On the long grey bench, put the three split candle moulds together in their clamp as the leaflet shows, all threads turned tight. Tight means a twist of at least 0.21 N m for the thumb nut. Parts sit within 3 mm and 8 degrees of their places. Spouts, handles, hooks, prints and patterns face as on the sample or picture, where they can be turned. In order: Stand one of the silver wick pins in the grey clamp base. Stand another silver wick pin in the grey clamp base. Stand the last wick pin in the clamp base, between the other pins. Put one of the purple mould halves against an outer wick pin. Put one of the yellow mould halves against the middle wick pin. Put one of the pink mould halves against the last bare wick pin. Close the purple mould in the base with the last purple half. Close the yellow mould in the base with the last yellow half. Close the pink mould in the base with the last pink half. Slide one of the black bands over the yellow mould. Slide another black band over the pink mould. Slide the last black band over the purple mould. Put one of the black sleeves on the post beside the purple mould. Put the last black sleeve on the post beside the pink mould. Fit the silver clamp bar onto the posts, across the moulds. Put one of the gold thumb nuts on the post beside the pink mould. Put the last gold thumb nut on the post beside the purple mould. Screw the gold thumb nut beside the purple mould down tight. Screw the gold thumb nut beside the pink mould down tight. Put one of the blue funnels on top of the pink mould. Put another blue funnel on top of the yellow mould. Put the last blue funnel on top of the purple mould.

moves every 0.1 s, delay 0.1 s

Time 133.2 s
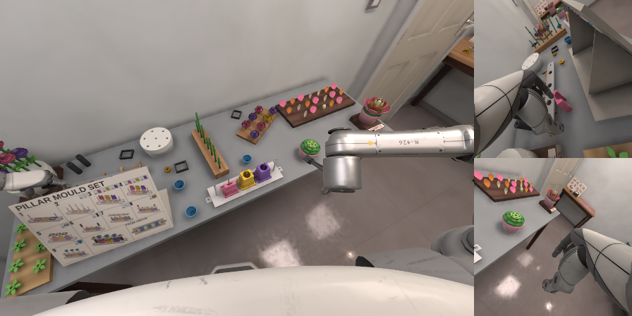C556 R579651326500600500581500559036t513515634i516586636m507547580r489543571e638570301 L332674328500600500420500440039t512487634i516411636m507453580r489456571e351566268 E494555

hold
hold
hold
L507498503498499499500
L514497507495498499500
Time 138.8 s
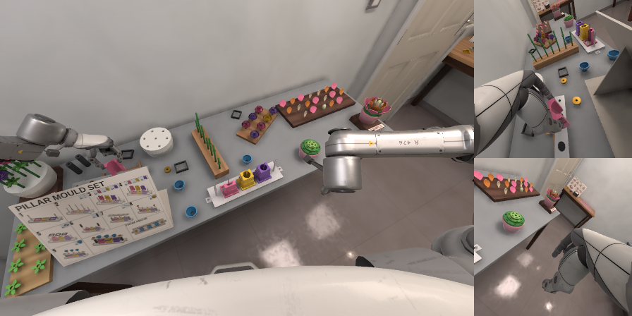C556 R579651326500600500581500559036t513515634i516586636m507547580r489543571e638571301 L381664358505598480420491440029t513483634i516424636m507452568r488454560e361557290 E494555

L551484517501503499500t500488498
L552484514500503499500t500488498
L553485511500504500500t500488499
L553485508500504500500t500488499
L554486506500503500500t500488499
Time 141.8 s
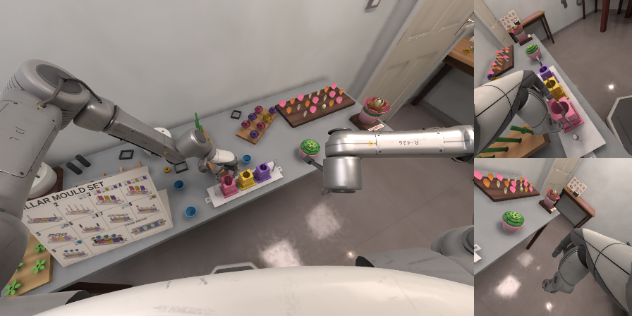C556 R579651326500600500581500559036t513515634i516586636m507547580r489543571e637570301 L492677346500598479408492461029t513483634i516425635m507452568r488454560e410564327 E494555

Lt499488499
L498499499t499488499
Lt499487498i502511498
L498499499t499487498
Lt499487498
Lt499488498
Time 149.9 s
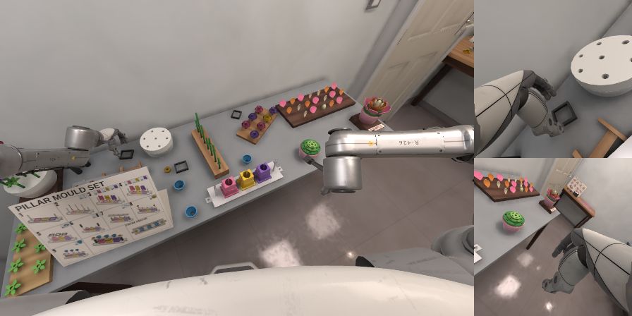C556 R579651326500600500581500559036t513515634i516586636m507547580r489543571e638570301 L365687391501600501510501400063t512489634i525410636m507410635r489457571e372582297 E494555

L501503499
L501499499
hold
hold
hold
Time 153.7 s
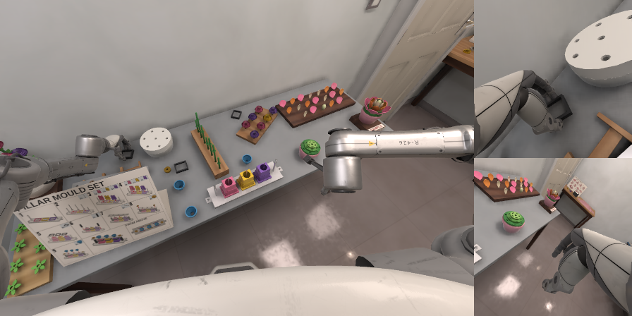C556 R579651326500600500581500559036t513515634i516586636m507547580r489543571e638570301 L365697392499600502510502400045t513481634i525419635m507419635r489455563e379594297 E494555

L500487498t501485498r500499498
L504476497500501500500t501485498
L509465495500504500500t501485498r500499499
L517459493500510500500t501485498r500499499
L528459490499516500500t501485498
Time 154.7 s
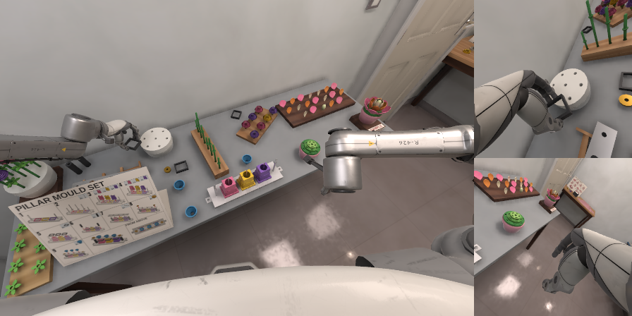C556 R579651326500600500581500559036t513515634i516586636m507547580r489543571e638570301 L389668385500600502465502406045t513481634i526419635m507419635r489454560e365565294 E494555

L550480485499528499500t501486498
L551482485499528500500t501485498
L552484485500529500500t501485498
L552486484499529499500t501485498m499507498
L552487485499529499500t501485498e517496520
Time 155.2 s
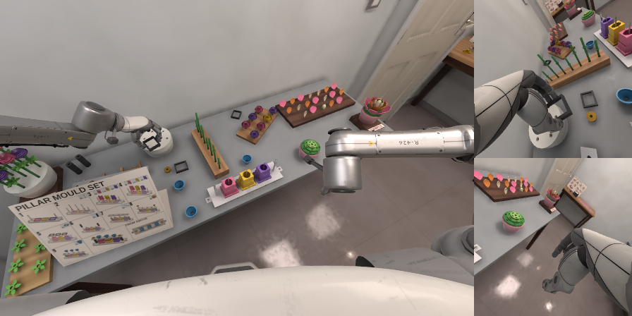C556 R579651326500600500581500559036t513515634i516586636m507547580r489543571e638570301 L415659377500600502423501436045t513481634i526419635m507419635r489454560e368555299 E494555

L553488485499529500500t501485498e520498522
L552490484499529500500t501485498e523498523
L552490485499529500500t501485497
L553492484499529499500t501485497
L553493484499529499500t501485497
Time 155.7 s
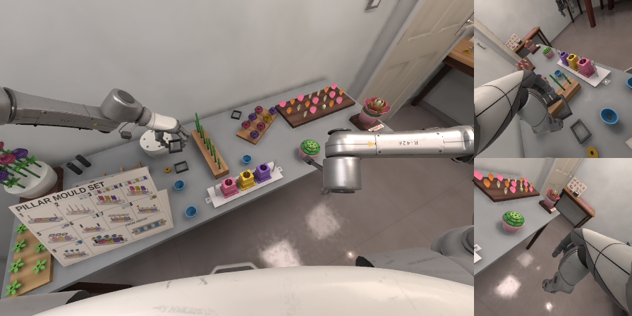C556 R579652326500600500581500559036t513515634i516586636m507547580r489543571e638571301 L443653370501600501401501484045t513481634i525419635m506419635r489454560e378552309 E494555

L552494485500529500500t501485498
L552495485500528500500t501485498
L552496485499528500500t501485498
L551497485499528500500t501485498
L551498485500528500500t501485498
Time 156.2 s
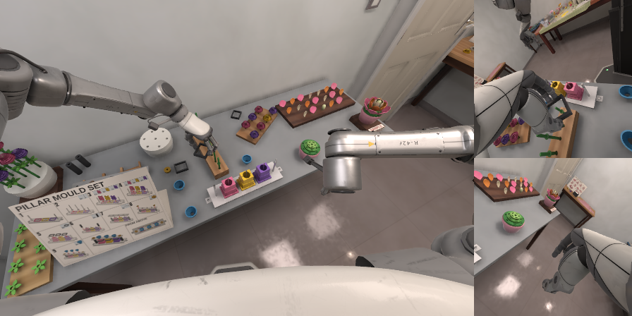C556 R579652326500600500581500559036t513515634i516586636m507547580r489543571e638571301 L471651362501600500407501536045t513481634i525419635m506419635r489454560e396552322 E494555

L551501484500528500500t501485498
L551503484500528500500t501485497
L551505484500528500500t501485497
L550510485500528500500t501485497
L543517486500524500500t500485498
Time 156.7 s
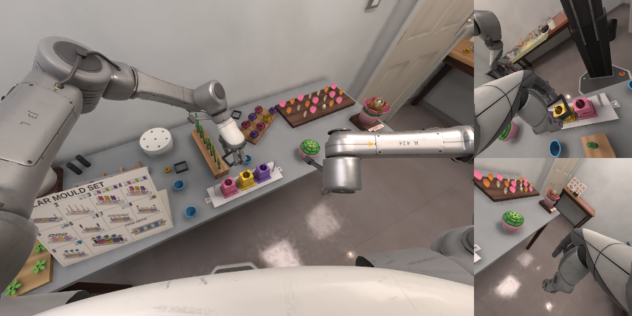C556 R579652326500600500581500559036t513515634i516586636m507547580r489543571e637571301 L498653354501600499438501578045t513481634i525419635m506419635r489454560e425557332 E494555

L532525489500518500500t500485498
L518530493500511500500t500485498m500507498
L506532497t500485498e525529494
L500530498501501500500t500485498
L499524499t500485497
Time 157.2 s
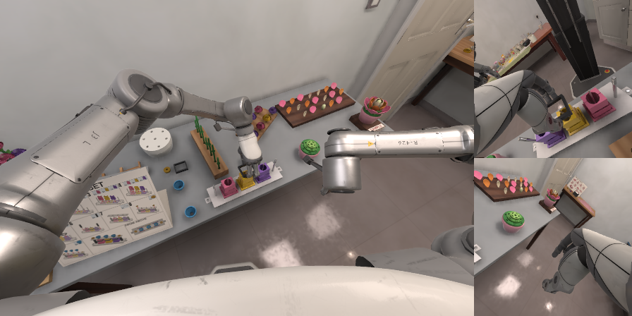C556 R578652326500600500581500559036t513515634i516586636m507547580r489543571e637571301 L510668351501600498458502591045t513481634i525420635m507419635r489454560e447571331 E494555

L499514498t500485497
L498506498t500485497
Lt500485498
Lt500485498
L499498499t500485498
Lt500485498
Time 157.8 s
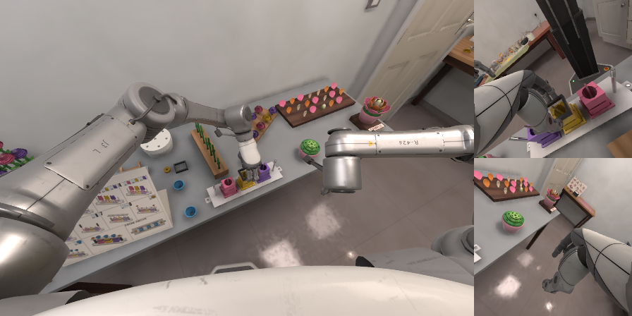C556 R579651326500600500581500559036t513515634i516586636m507547580r489543571e637570301 L510674351501600499458501591045t513481634i525420635m507419635r489454560e450577329 E494555

Lt500485497
L498499498t500485497
Lt500485497
L498498499t500485498
Lt500485498
Lt500485498
L499500498t500485498
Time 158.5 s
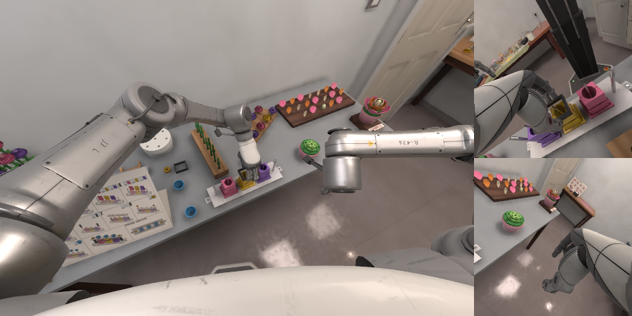C556 R579651326500600500581500559036t513515634i516586636m507547580r489543571e637570301 L510674351501600499458501591045t513481634i525420635m507420635r489454560e450576330 E494555

L498502498499500499500t500485498
L497505498499500498500t500485497
L498507498t500485497
L499508498t500485497
L499513498t500485498
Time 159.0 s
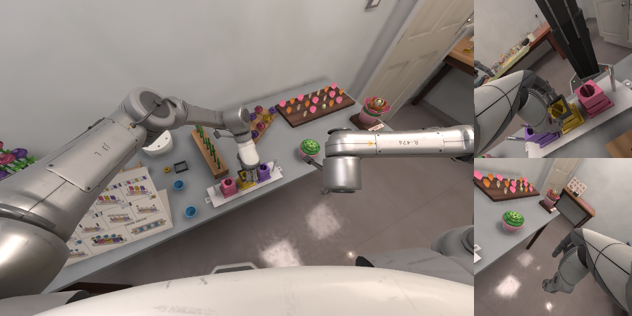C556 R579651326500600500581500559036t513515634i516586636m507547580r489543571e637570301 L510676351502600498458503591045t513481634i525420635m507420635r489454560e449579329 E494555

L499519498t500485498
L499521498t500485498
L499518499t500485498
L498512499t500485498
Lt500485498
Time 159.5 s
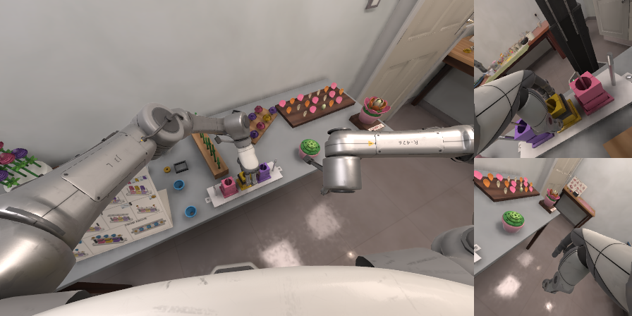C556 R579652326500600500581500559036t513515634i516586636m507547580r489543571e637571301 L510684351502600498458503591045t513481634i525420635m507420635r489454560e453587326 E494555

Lt500485498
Lt500485498i500507499
Lt500485498
Rt500498501i501504501m499500505 Lt500485498
Rt498490501i503512501m499502522 Lt500485498
Rt497481500i505521500m498524544 Lt500485498
Rt497480499i506520499m500557548 Lt500485498
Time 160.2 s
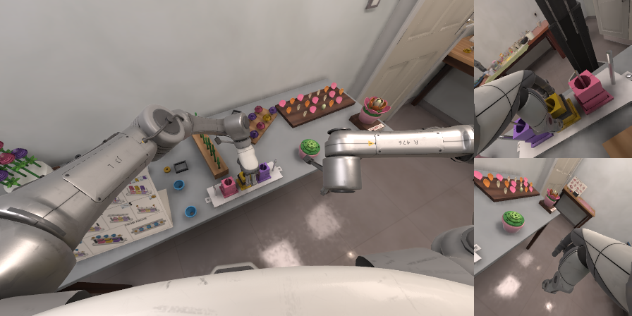C556 R579651326500600500581500559041t512512635i517591637m506547587r489543571e637571301 L510684351503600498458503591045t513481634i526420635m507420635r489454560e453588326 E494555

Rt498484498i507513498m501560531 Lt500485498
Ri505506499m502537512 Lt500485498
Rm501518500 Lt500485498
Lt500485498
Rt501504500i500499500m500499499 Lt500489498i499505499m500505499
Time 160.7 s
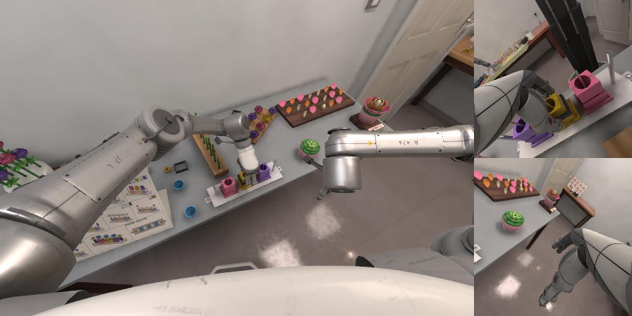C556 R579651326500600500581500559103t509490633i526611635m507608636r489543571e637571301 L510684351503600498458503591045t513481634i526420635m507420635r489454560e453588326 E494555

Rt501507501i500495501m500492500 Lt500496500i500502500m500502500
Rt502510500i500492500m500488500 Lt500501500i500499500m500499500
Rt502510500i500490500m500489500
Rt502511500i500490500m500489500 Lt500501500i500499500m500499500
Rt502510500i500490500m500495500 Li500499500m500499500
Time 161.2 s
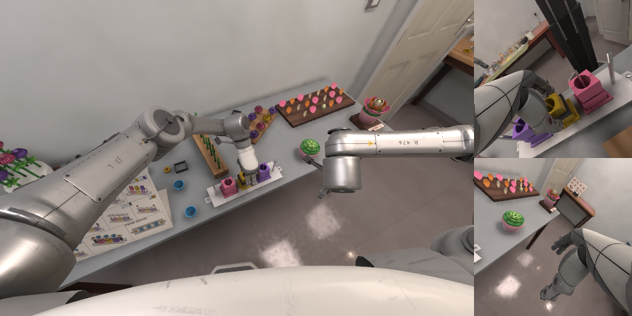C556 R579651326500600500581500559085t510501634i526603635m507600635r489543571e637570301 L510685351502600498458503591048t513483634i526418635m507418635r489454560e453588325 E494555

Rt501505500i500490500m500495500 L499499498t500503500i500497500m500497500
Rt501505500i500496500m500496500 Lt499504500i500494500m500495500r500501503
Rt500501500m501500500 Li500495500r500501506
Rt500508500i500498500m500497500r500500499 Lt500501500r500501507
R498499499t500501500i500499500m500499500r501500500 Lr500501506
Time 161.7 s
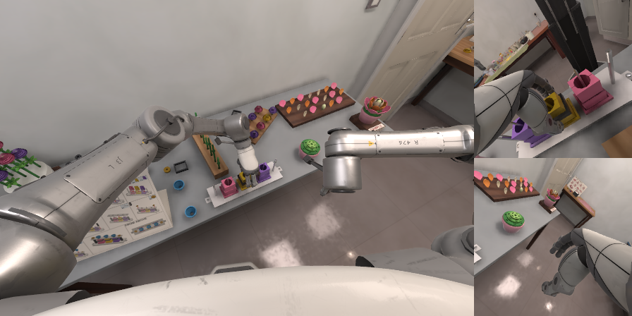C556 R579651326500600500581500559066t512511634i526593636m507592635r489543571e637570301 L510685351502600498458503591057t513486634i526413635m507414635r489455563e454588325 E494555

R490497502500497500500t500504500i500498500m500498500r501500500 Lr500501505
R479495505501494500500t500498500r500500501 L499498498r500501504
R465493510501491501500t500498500 L498493498
R455492513501489501500e470503536 L498486499r500501501
R449491515501487501500e460491546 L499475499
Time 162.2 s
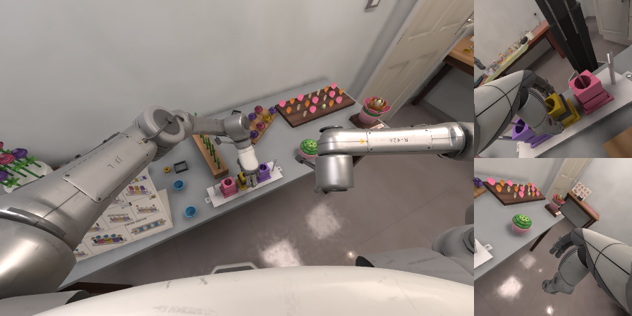C556 R570650329499600501576500565062t512513634i526591636m507591635r489543572e632573306 L510684351502600498458503591058t513486634i526412635m507413635r489456571e453587326 E494555

R447491516502486501500e455485547 L497465499500498500500
R448492516501486501500e457488539 L486460498500493500500
R448492516501486502500e457485534 L474458498500486500500
R447493515501486502500e459488529 L462464498499479499500
R447494515501486502500 L453473498499474499500
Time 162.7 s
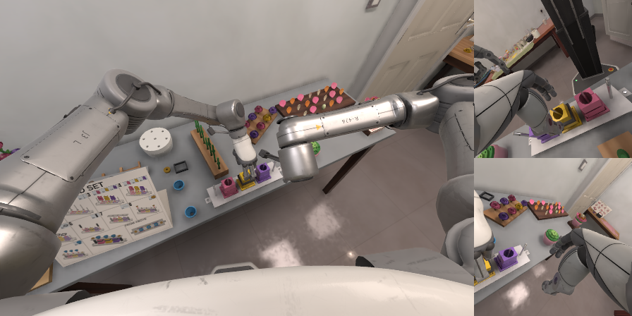C556 R543646337497600503557500582063t512512634i526591636m507591635r489543572e609568329 L505667351502600499449501586058t513486634i526412635m507413635r489457571e438569331 E494555

R447495516501486502500 L449480499499471500500
R447496517501486502500 L448482500500470500500
R448498516501486503500 L449485499500471500500
R448499516501486503500 L450487499499472500500
R449500516501486502500 L451488499499472500500
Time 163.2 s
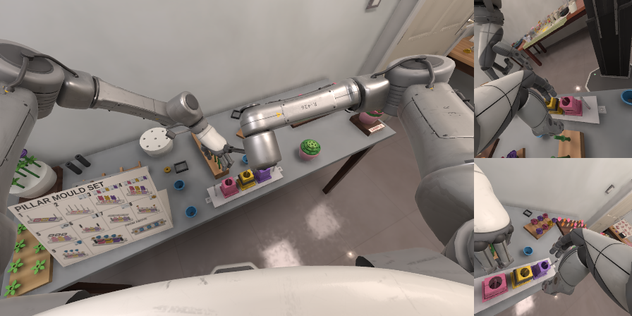C556 R515644347493600502534500594063t512512634i526591636m507591635r489543572e590566339 L479655351502600501413501549058t513486634i526412635m507413635r489457571e403555325 E494555

R449501517501486503500 L450488499500472500500
R449503517501486503500 L450489499500472500500
R449505517501486503500 L451490500500471500500
R450507517500486503500 L451491500500471500500
R451509517500487503500 L452491499499472501500
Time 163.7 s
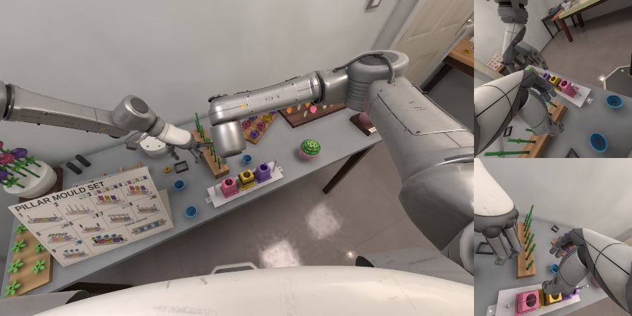C556 R487646356490599501508500600063t512512634i526591636m507591635r489543572e571567343 L453650352502600501400502497058t513486634i526412635m507413635r489457571e377547308 E494555

R451512517501487503500 L452492499499472501500
R452515517501487503500 L453492500500472501500
R454519516500487503500e469519495 L452493500500472501500
R455523515500487503500 L452493500500472500500
R459529515500488503500 L454496499500473500500
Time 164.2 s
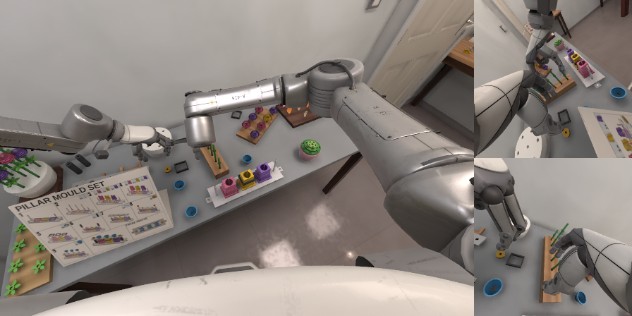C556 R460653365487599497483501599063t512512634i526591636m507591635r489543572e553572343 L426646352500600501416501446058t513486634i526412635m507413635r489457571e362540289 E494555

R462534514500489503500 L458498499500475501500
R468540512500491503500 L469501500500481501500
R474544510501493503500 L481503500500488501500
R483547507501495503500 L492502500500494501500
R491545504501497502500
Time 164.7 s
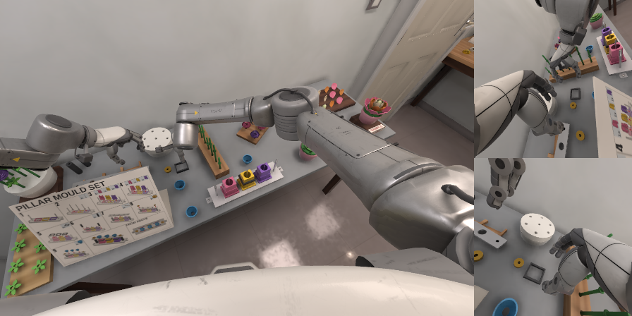C556 R439673372485599493464501593063t512512634i526591636m507591635r489543572e535585336 L406646352500600500443500418058t513486634i526412635m507413635r489457571e357538278 E494555

R497536501
R500525500
R502513499
hold
hold
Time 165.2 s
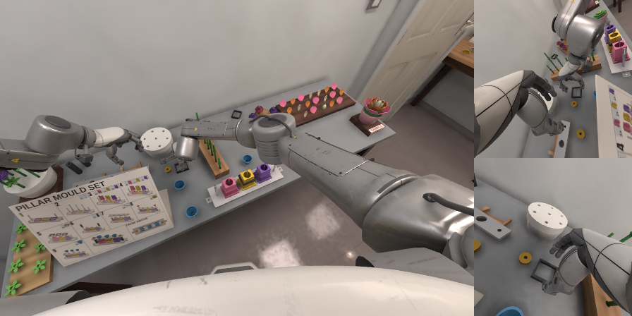C556 R436689374484598493462500592063t512512634i526591636m507591635r489543572e525595328 L406646352500600500444500417058t513486634i526412635m507413635r489457571e357537278 E494555

hold
R502499499
hold
L503499499
hold
hold
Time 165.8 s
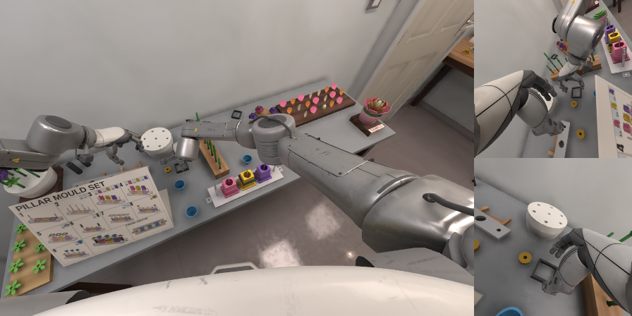C556 R436690374484598494462500592063t512512634i526591636m507591635r489543572e525596328 L406646352500600500444500417058t513486634i526412635m507413635r489457571e357537278 E494555

hold
R501506498500499500500
R500514498
R500517498
R501514498
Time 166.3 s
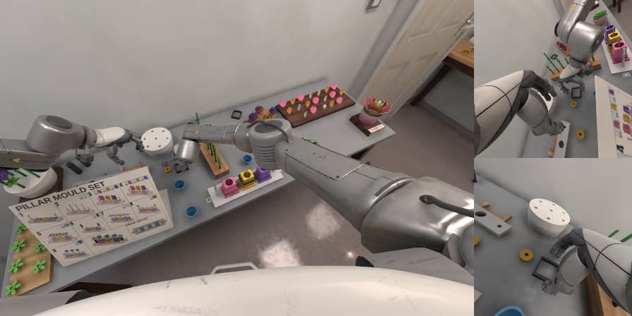C556 R435694374484598493461500592063t512512634i526591636m507591635r489543572e523598326 L406646352500600500444500417058t513486634i526412635m507413635r489457571e357538278 E494555

R502507498
R502501498
hold
hold
Rt500502501i500499500m500499501
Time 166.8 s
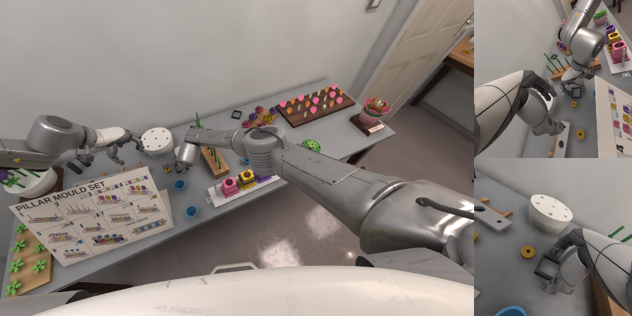C556 R435697374484598493461500592063t512512634i526591636m507590635r489543572e521600323 L406646353500600500444500417058t513486634i526412635m507413635r489457571e357538278 E494555

Rt501505501i500495500m500495501
Rt501505500m500495500
Ri500495500m500495500
Rt501504500i500495500m500495500
Ri500495500m500495500
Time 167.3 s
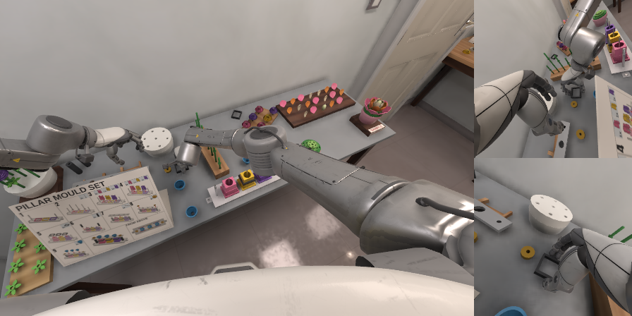C556 R435697374484598494461500592053t513517634i526585636m507586635r489543572e521600323 L406646353500600500444500417058t513486634i526412635m507413635r489457571e357538278 E494555

Rt501504500i500495500m500495500
Rt500499500i500499500m499495500
Rm499495500
Rt500501500i500498500m499500500
Rt501509499i500496499m500499499r500500498
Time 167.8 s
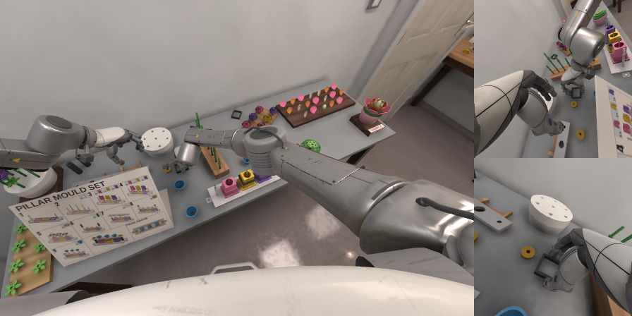C556 R435697374484598494461500592049t513517634i526582636m507581635r489543572e521600323 L406646353500600500444500417058t513486634i526412635m507413635r489457571e357538278 E494555

Rt501515498i499493499m500496499r500500497
Rt501516498i499492499m500494499r500500497
Rt501515498i499492499r500500497
Rt501515498i499491499m500493499r500500497
Rt501514497r500500497
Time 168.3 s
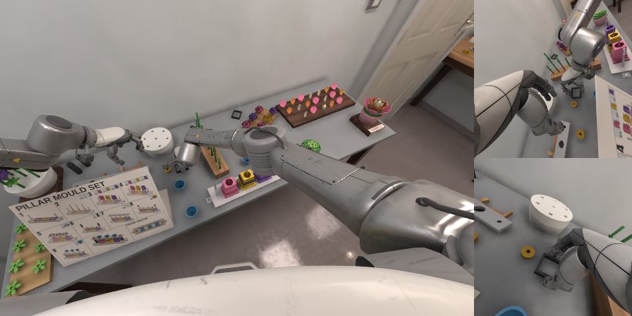C556 R435697374484598493461500592046t514520634i526581636m507582635r489543568e521600323 L406646353500600500444500417058t513486634i526412635m507413635r489457571e357538278 E494555

Rt501514497r500500497
Rt501515497r500501497
R502497498t501515497r500501497
R502490498t500515498r500501497
R504481497t500515497
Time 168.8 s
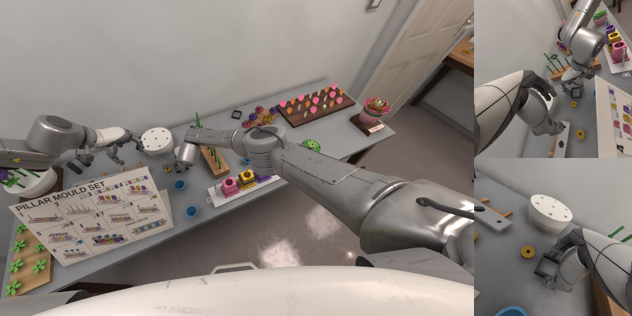C556 R435697374484598493461500592045t514520634i526581636m507581635r489544563e521600323 L406646352500600500444500417058t513486634i526412635m507413635r489457571e357538278 E494555

R511471493t500515497r500501498
R520464488t500515497e537481525
R531462484499499500500t500515497r500502499
R538463480t500515497
R542467477499498500500t500515497
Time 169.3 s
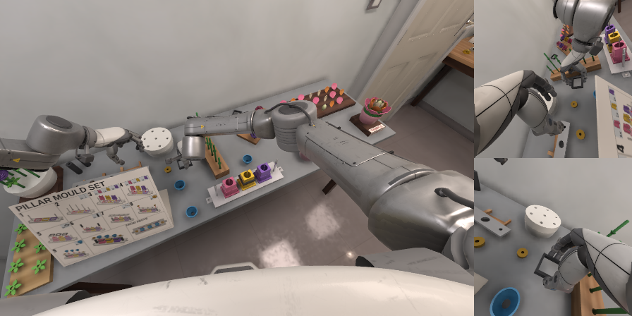C556 R445680369483598494461499592045t514520634i526581636m507581635r489546561e537591334 L406646352500600500444500417058t513486634i526412635m507413635r489457571e357538278 E494555

R543470476t500515498
R544473475t500515498
R545475475499499499500t500515498
R547477475499498499500t500515497
R548479474t500515497
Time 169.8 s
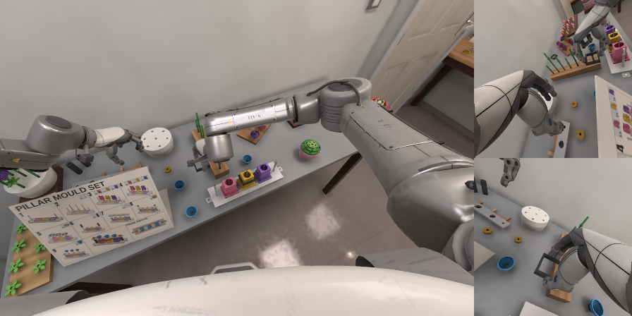C556 R467665357483598494459499591045t513520634i526581636m507581635r489547560e564580341 L406646352500600500444500417058t513486634i526412635m507413635r489457571e356538278 E494555

R548483474499499499500t500515497
R547488474499499499500t500515497
R542499477t500515497
R533511482499499499500t500515497
R519523489t500515498 L501499499
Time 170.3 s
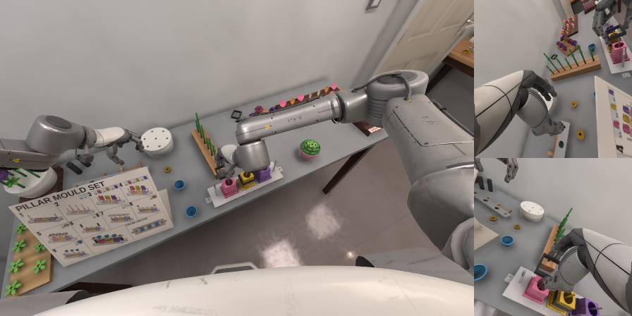C556 R490660345484598493458499591045t514520634i526581636m507581635r489547560e587574339 L406646353500600500444500417058t513486634i526412635m507413635r489457571e356538278 E494555

R507529496t500515498
R501528499t500515498
R500521499t500515497
R501511498t500515497
Rt500515497
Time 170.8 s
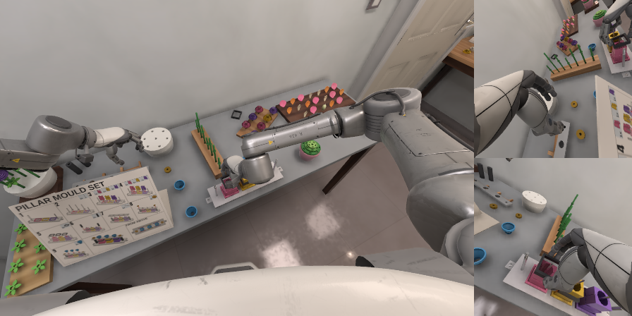C556 R493673343485599492457500590045t513520634i526581636m507581635r489547560e590583335 L406646352500600500444500417058t513486634i526412635m507413635r489457571e356538278 E494555

Rt500515497
Rt500515498
Rt499515498
Rt499515498
R502499500t499515497
Rt499515497
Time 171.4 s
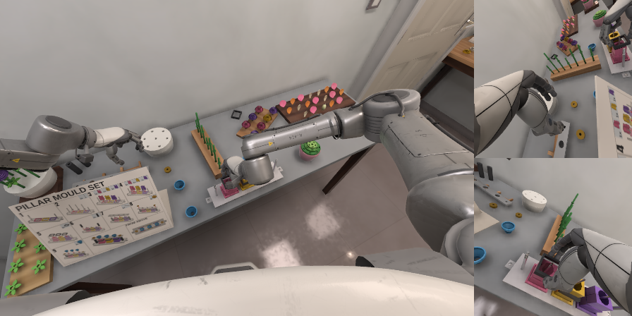C556 R493673343485599492457500590046t513519634i526581636m507581635r489547560e590583335 L406646352500600500444500417058t513486634i526412635m507413635r489457571e356538278 E494555

Rt499515497
R501500499t499515497
Rt499515497
Rt499515497
R500500499501500501500t499515497
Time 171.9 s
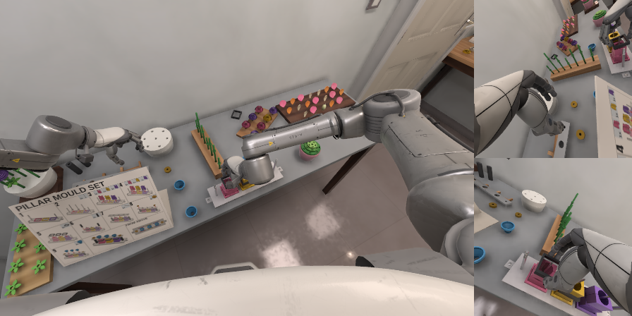C556 R494674343485599493457500590045t514520634i526581636m507581635r489547560e590583335 L406646352500600500444500417058t513486634i526412635m507413635r489457571e356538278 E494555

R498503499t499515498
R498506498501500501500t499515498
R499507499t499515498
R501511499t499515497
R501517499t499515497
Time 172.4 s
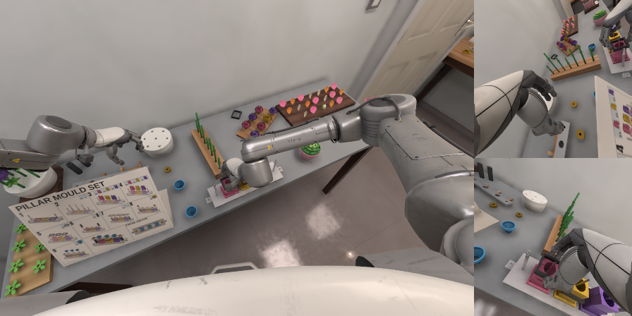C556 R492676343483598494457498590045t513519634i526581636m507581635r489547560e589586334 L406646352500600500444500417058t513486634i526412635m507413635r489457571e356538278 E494555

R502521499t499515497
R502521499t499515498
R502516499t499515498
R502510499t499515498
Rt499515498
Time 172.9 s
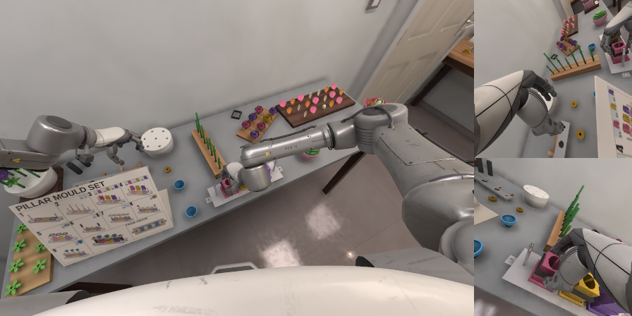C556 R492684343483598494457498590045t513519634i526581636m507581635r489547560e588591333 L406646353500600500444500417058t513486634i526412635m507413635r489457571e356538278 E494555

Rt499515498
Rt499515498
Rt499507499i500496499m500497499
Rt500500499i500499500m500499500
Rt500499500i500501500m500501500
